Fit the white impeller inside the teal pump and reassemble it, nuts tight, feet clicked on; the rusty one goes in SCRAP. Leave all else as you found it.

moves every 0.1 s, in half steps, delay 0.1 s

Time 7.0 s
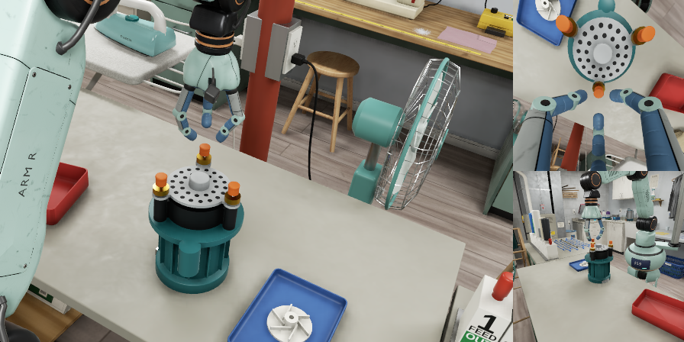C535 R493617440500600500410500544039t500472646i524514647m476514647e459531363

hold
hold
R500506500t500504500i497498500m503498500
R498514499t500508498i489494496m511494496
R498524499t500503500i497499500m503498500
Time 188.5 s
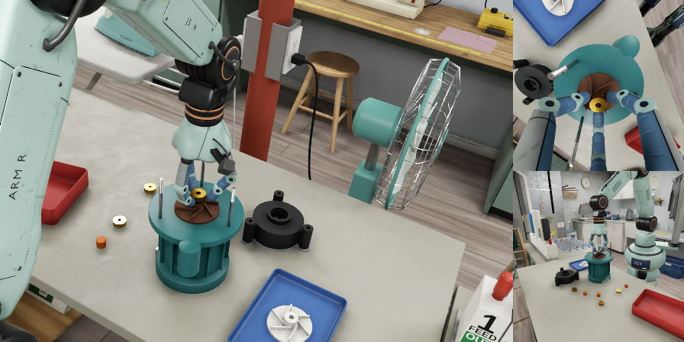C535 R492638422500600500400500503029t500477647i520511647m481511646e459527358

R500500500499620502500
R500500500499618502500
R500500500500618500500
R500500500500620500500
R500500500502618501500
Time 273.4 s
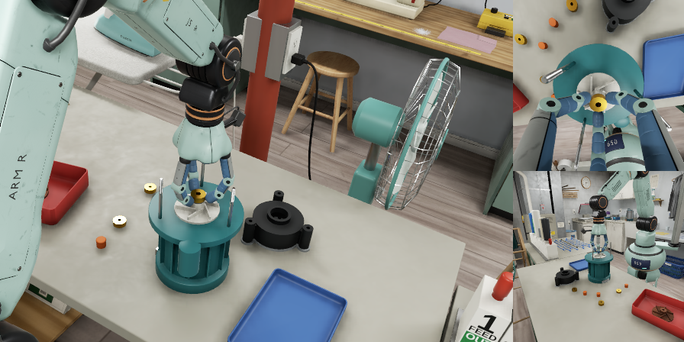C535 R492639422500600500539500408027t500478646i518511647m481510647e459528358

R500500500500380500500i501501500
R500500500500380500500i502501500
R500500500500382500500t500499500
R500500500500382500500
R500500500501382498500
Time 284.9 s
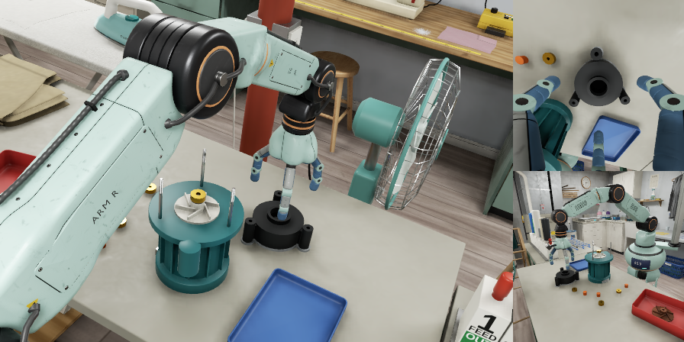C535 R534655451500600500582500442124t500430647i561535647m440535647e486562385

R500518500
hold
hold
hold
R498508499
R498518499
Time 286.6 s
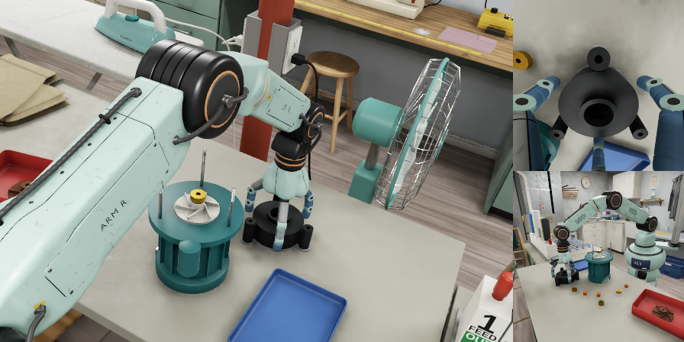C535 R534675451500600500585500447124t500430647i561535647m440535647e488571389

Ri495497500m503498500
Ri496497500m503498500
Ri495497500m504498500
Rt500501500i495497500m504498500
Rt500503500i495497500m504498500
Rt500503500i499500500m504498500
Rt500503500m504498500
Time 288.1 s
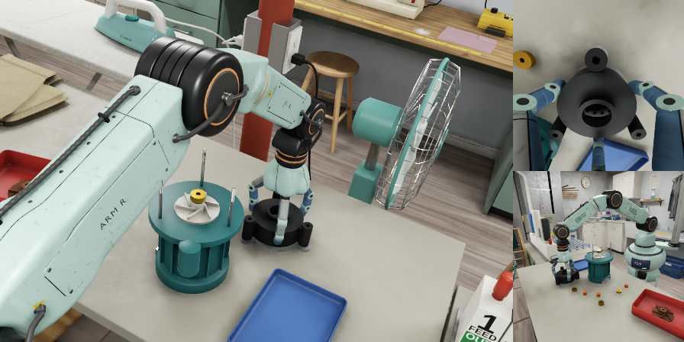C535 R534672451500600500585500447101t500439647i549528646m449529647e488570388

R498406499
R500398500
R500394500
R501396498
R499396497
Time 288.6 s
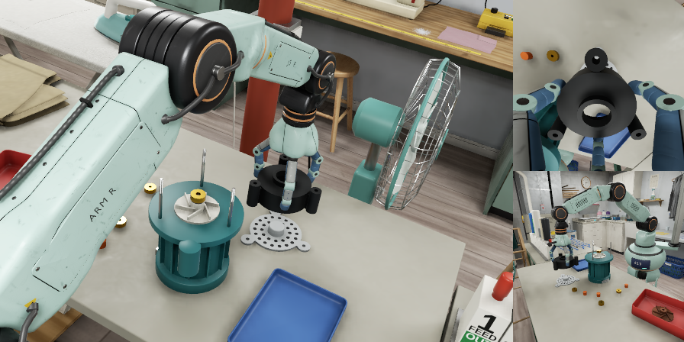C535 R533651451501600500585500447101t500439647i549528646m449529647e485559383

R495396496
R480404485
R463414472
R441436458
R425460446
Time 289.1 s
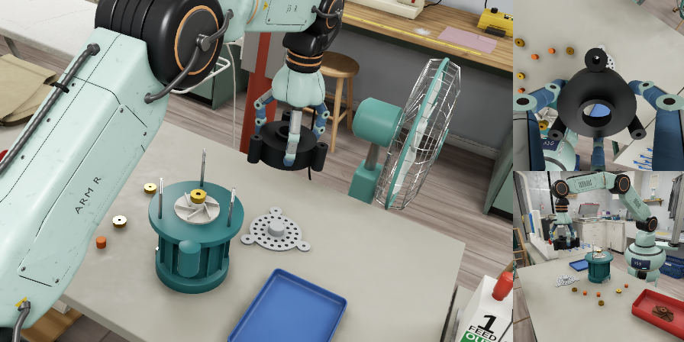C535 R529622448500600500585500447101t500439647i549528646m449529647e479548377

R417480441
R415494441
R415500441m514490500
R415498441
R424498444
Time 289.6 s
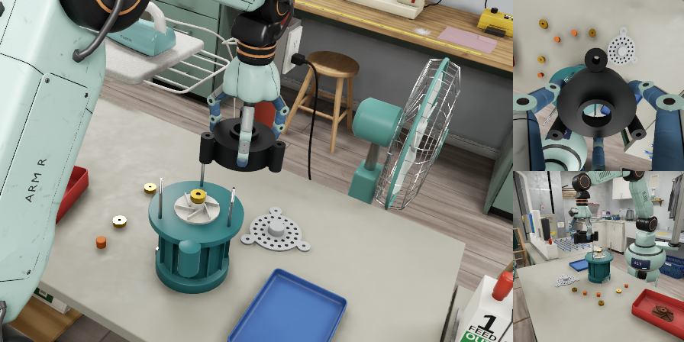C535 R507617433501600501585500447101t500439647i549528646m449529647e463530361

R434500452
R456506468
R476510483
R491508495
R497502501499500502500
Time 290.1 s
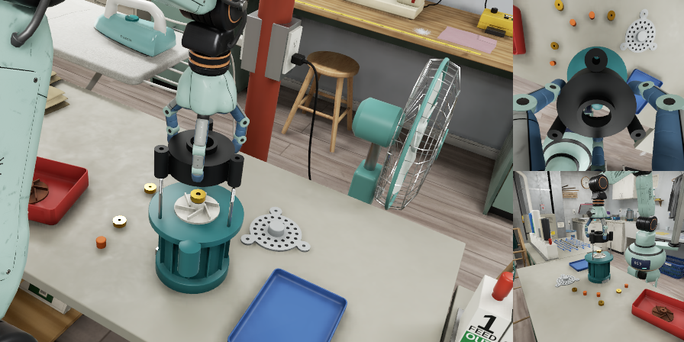C535 R492618422501600500585499447101t500439647i548528646m448529647e455523350

hold
hold
R503500499i487492500
R504502499
R506502502
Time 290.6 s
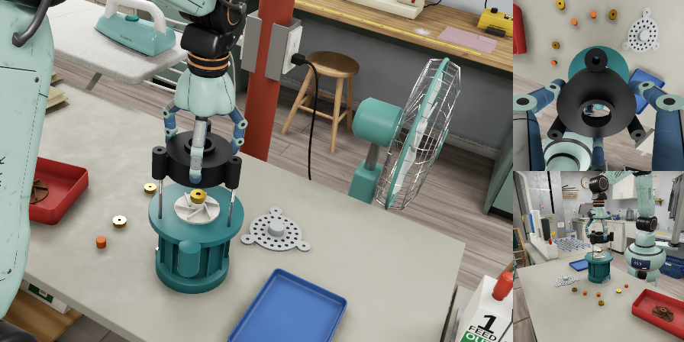C535 R492618423500600500585500447101t500439647i548528646m448529647e455523350

R504504501
R502506501
R500508500
R500508500
R500508500
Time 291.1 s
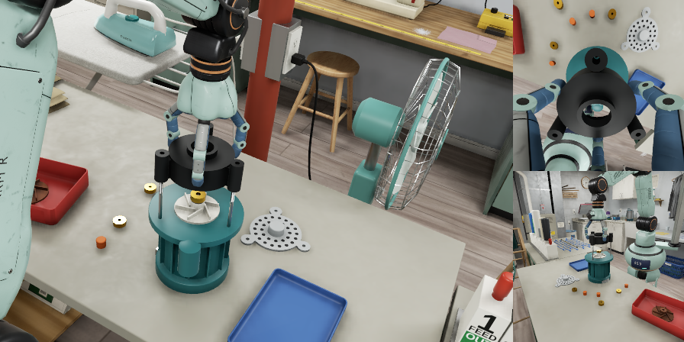C535 R493620423500600500585500447101t500439647i548528647m448529647e456524351

R500510500
hold
hold
hold
R500508500
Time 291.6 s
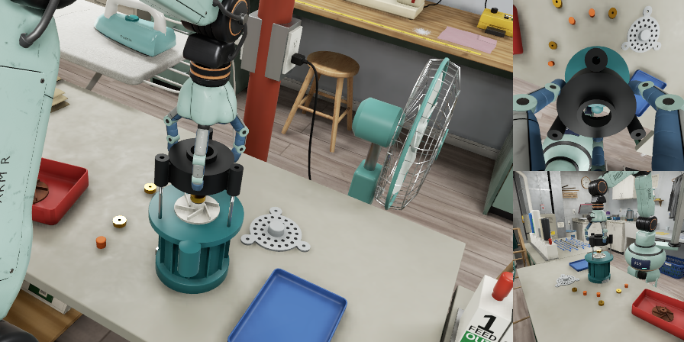C535 R493622423500600500585500447101t500439647i548528647m448529647e456524352

R500518500
R500524500
R500528500t499512500i487491499m515491500
R500530500
R500530500
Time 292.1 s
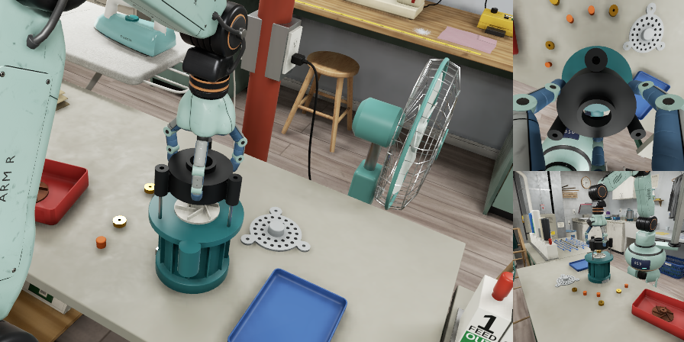C535 R493627423500600500585500447101t500439647i549528647m448529647e457525353

R500530500
R500530500
R500530500
R500530500
R500526500
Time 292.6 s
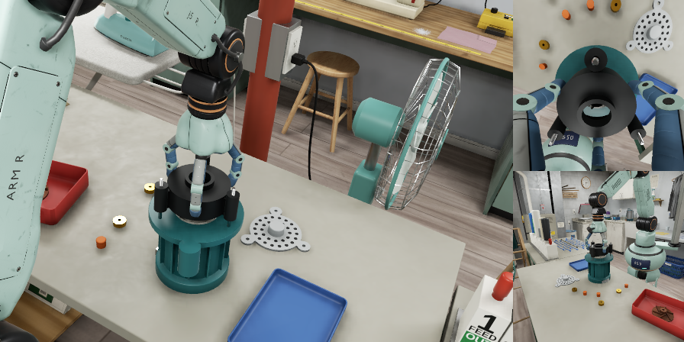C535 R493636423500600500585500447101t500439647i549527647m449529647e458527357

R500520500
R500510500
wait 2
Rt499512500i488492499
R500504500
R500508500
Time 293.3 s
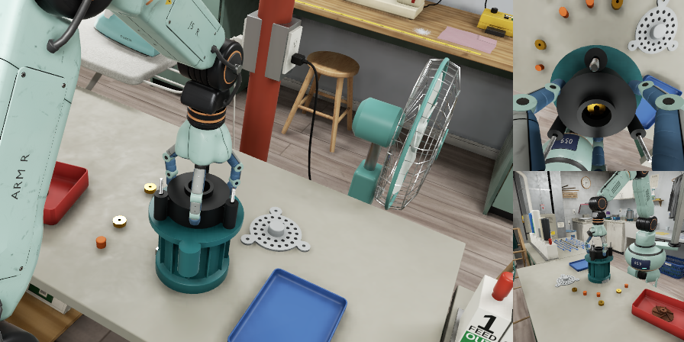C535 R493640423500600500585500447101t500439647i549527647m449529647e459528359

R500508500
R500500500
hold
R500500500
hold
Rt499512501m515489500
hold
Rt499510501i490494500m512492500
Rt500504500i496498500m505497500
Rt500499500i501501500m499501500
Rt500497500i502502500m497502500
Rt500496500i504502500m496502500
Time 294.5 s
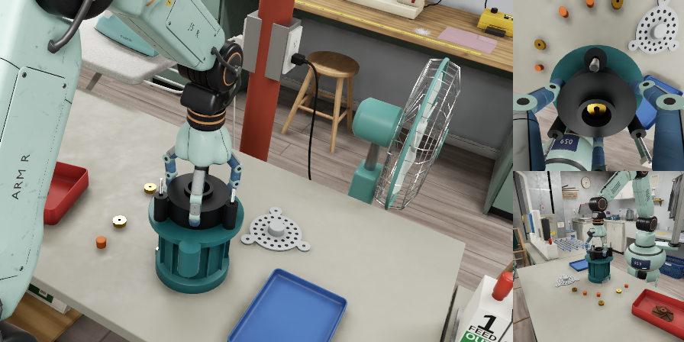C535 R493640423500600500585500447103t500438647i550528646m448529647e459528359

Rt500490499i512507500m490506500
Rt500493500i510506500m493504500
Rt500497500i506504500
hold
hold
hold
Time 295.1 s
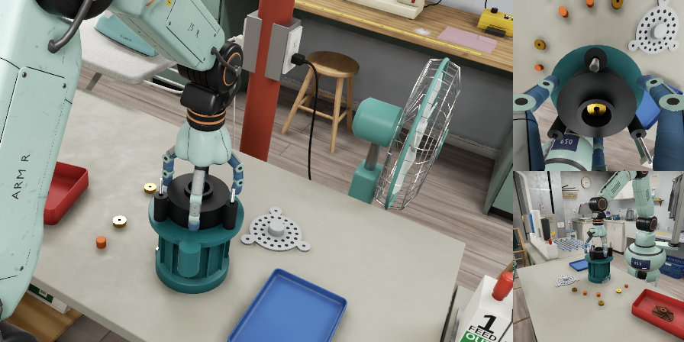C535 R493640423500600500585500447124t500429647i561535647m439535647e459528359

hold
R500498500
R500488500
R501474498
R501454498
R500436500
R500442500
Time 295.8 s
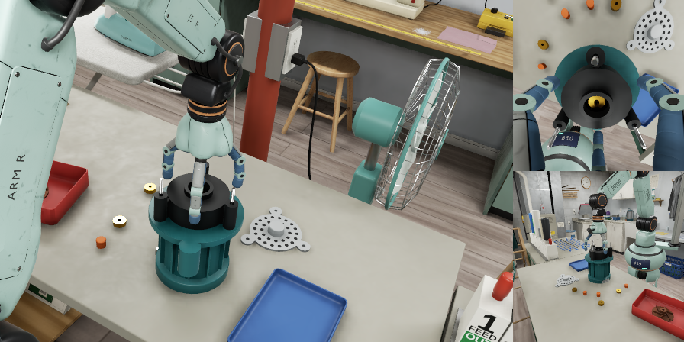C535 R493635423500600500585500447124t500430647i561535647m439535647e458527356

R500460500
R500480500
hold
hold
hold
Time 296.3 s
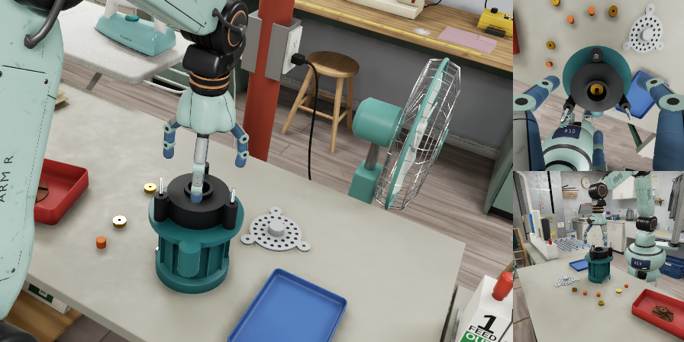C535 R493625423500600500585500447124t500430647i561535647m439535647e457525353

R501490503t500511500i491495500m509495500
R507478505t500513500i490494500m510495500
R527474520i490495500m510495500
R551478537t500505500i490494500m510495500
R573488551t500503500i490494500m510494500
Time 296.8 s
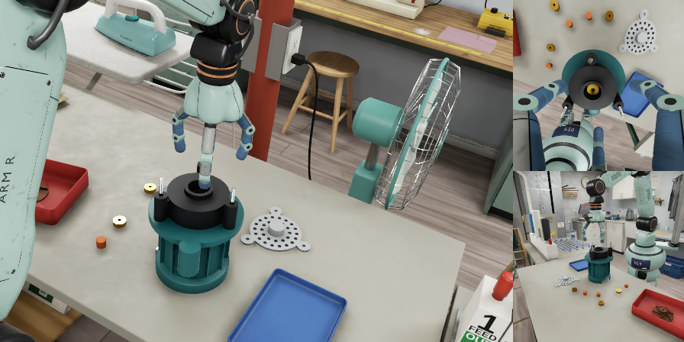C535 R495622424500600500585500447102t500441647i552530647m448530647e457525353

R583496559t500504500i490494500m510494500
R586502562t500507500i490494500m510494500
R586504562501498498500t500508500i490494500m510494500
R585516559t500508500i490494500m510494500
R580532556t500511500i495498500m505497500
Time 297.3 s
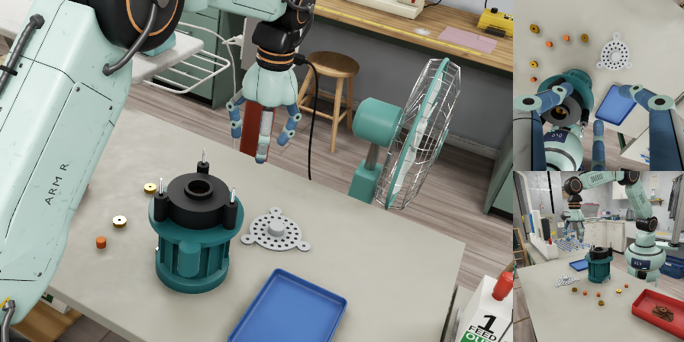C535 R517620439500600500585500447074t500450647i537521647m463521647e471537369

R566556546t500512500i496498500m504498500
R551578537t500504500
R530594523t500502499i493496498m507496498
R513602511t500504500i499499500m501499500
R503606503t500505499i496498499m504498499
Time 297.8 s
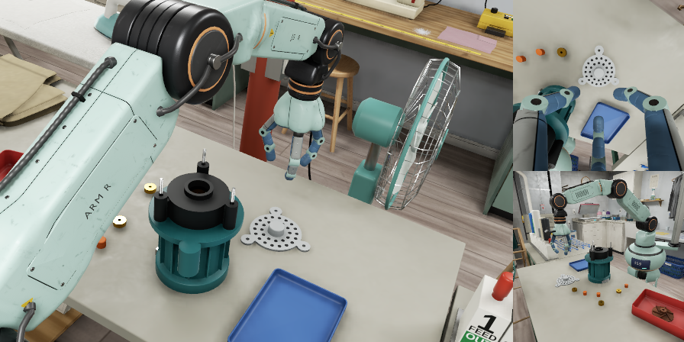C535 R533637450500600499585500448055t500461647i529517646m471517647e484556381

R500606500t500509498i492495497m508495497
R500596500502498501500t500501500i502501500m498501500
R500584500t500499501
R500560500
R499536502
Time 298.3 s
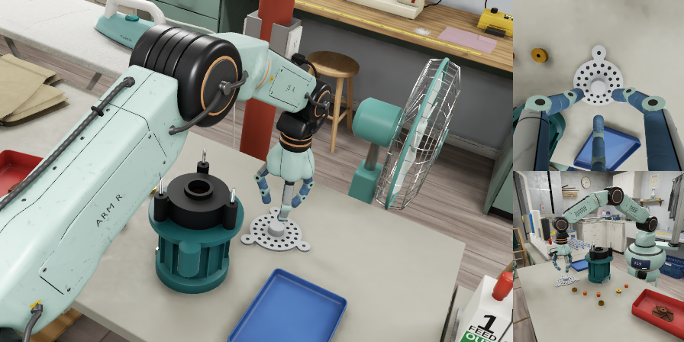C535 R534664451500600500586500448047t500467646i527515646m473515646e487566386

R500516500
hold
R500500500
hold
hold
R499508502498502499500
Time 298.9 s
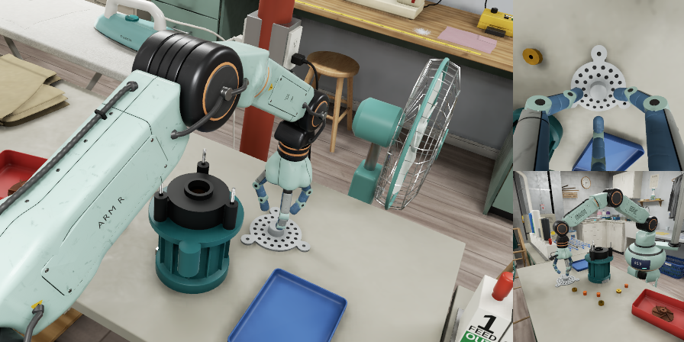C535 R534669451500600500586500448052t500466646i529517646m471517646e488568387

R499518502
R499532502500502500500
R499538502
R498536499500502500500
R500524500
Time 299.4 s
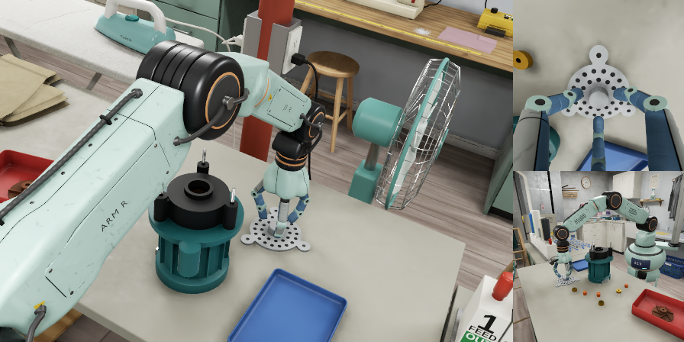C535 R534676451500600500585500447052t500466646i529517646m471517646e488572389

R500512500
hold
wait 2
Rt500505500i497498500m504498500
hold
Rt500505500i496498500
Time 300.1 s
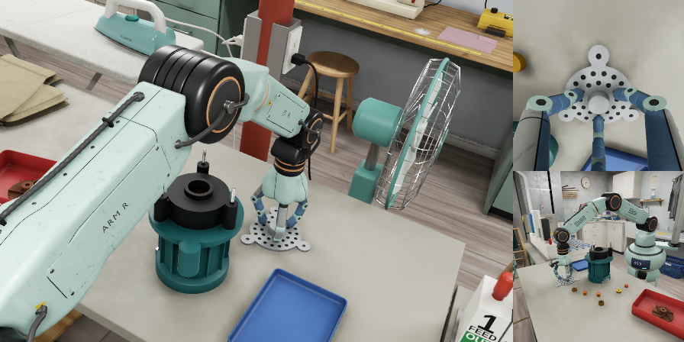C535 R534678451500600500584500446048t500468647i528516646m472516646e489573389

Rt500505500i497498500m504498500
Rt500505500i497498500
Rt500505500i497498500m504498500
Rt500505500i497498500m504498500
Rt500505500i497498500m504498500
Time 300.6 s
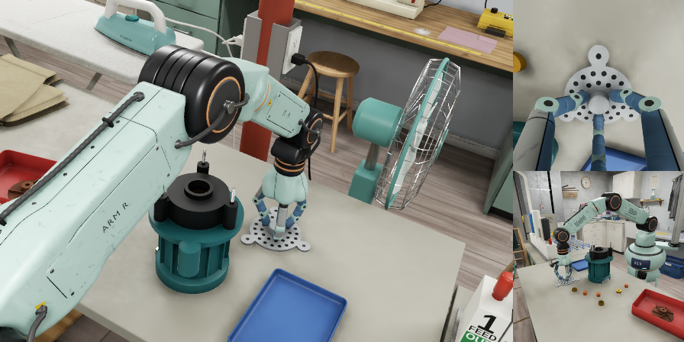C535 R534678451500600500584500446035t500476647i523513646m478513646e489573389

Rt500505500i497498500m504498500
Rt500501500i499500500m501499500
Rt500504498i495497498m505496498
Rt500508496i490495496m510493495
Rt500510496i488493495m512492494
Rt500509496i489494495
R500494500t500506497i492496497m508495496
R500482500
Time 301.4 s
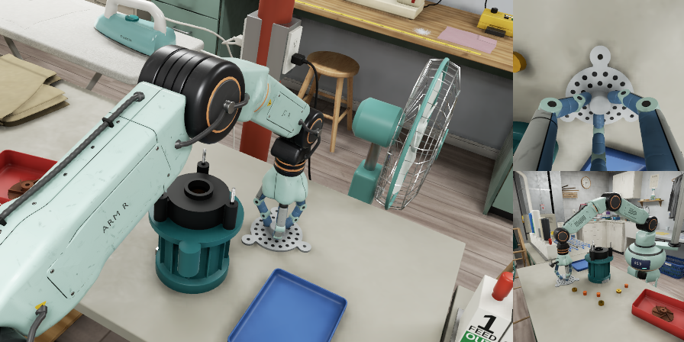C535 R534678451500600500584500446028t500480646i521512646m480512646e489573389

R500460500
R500436500
R500414500
R501400498t500508497i490494496m511494496
R501396498t500509496i489493495m512493495
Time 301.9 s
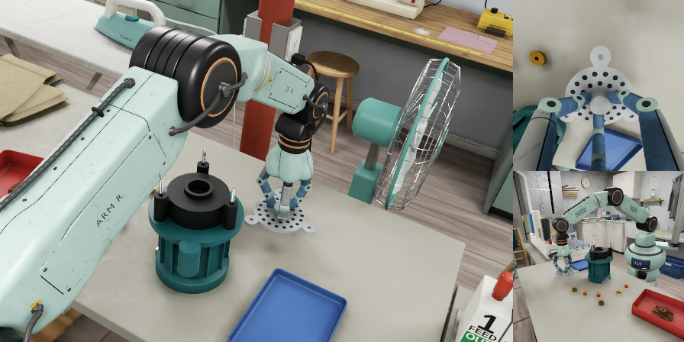C535 R534665451500600500584500446029t500479646i521512646m480512646e487566387

R500394500t500510496m513493494
R498394499
R497396497i488493494
R489398490
R473404480
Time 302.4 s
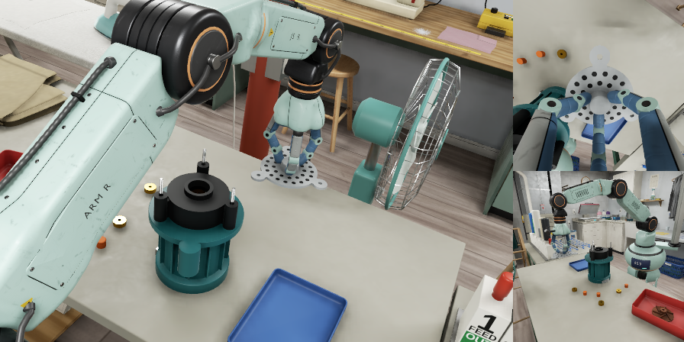C535 R533634451500600500584500446028t500480646i521511646m481512646e484556381

R452424466
R434446454
R422468443
R415486441
R415498441
